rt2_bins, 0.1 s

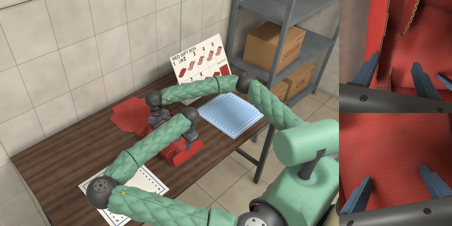R 763 6 17, -36 1 -93, 3 100 0, 81. L 616 12 63, 16 -1 -99, 99 -4 16, 57. Base. Camera -81 777 1214, 53 -51 -68, -70 -72 0

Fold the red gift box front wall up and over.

0 128 128 128 128 128 128 68 131 128 125 128 129 127 114 128 128 128
